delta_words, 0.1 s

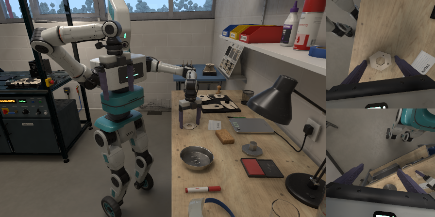R -196 286 816, 0 100 0, 62 0 79, 128. L 152 591 1072, 0 100 1, 92 -1 38, 105. Base. Camera 592, -1 41 91, 100 2 0

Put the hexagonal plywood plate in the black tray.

L right 0 close 36 B500500500
